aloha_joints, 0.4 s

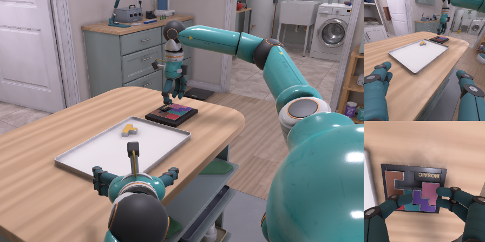R joints 99 104 -62 80 -78 98 -76, 479 -553 44, 1 -1 -100, -19 -98 0, 41, tips 0 -30 129, 12 29 131, -12 28 131. L joints 70 44 -20 142 60 -67 110, 419 -36 96, 36 -87 -34, -93 -38 -2, 126, tips 0 75 145, 12 -74 147, -12 -74 147. Torso joints 354. Base. Camera 216 456 461, 20 -88 -43, -97 -23 1
[1.223, 0.761, -0.342, 2.475, 1.051, -1.169, 1.918, 1.00, 0.000, 0.075, 0.145, 0.012, -0.074, 0.147, -0.012, -0.074, 0.147, 1.722, 1.822, -1.077, 1.392, -1.354, 1.704, -1.335, 0.33, 0.000, -0.030, 0.129, 0.012, 0.029, 0.131, -0.012, 0.028, 0.131, 0.354, 0.000, 0.000, 0.000]

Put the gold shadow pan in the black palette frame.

[1.231, 0.761, -0.340, 2.475, 1.054, -1.173, 1.923, 1.00, 0.000, 0.075, 0.145, 0.012, -0.074, 0.147, -0.012, -0.074, 0.147, 1.880, 1.710, -1.138, 1.448, -1.368, 1.759, -1.797, 0.33, 0.000, -0.030, 0.129, 0.012, 0.029, 0.131, -0.012, 0.029, 0.131, 0.352, 0.000, 0.000, 0.000]
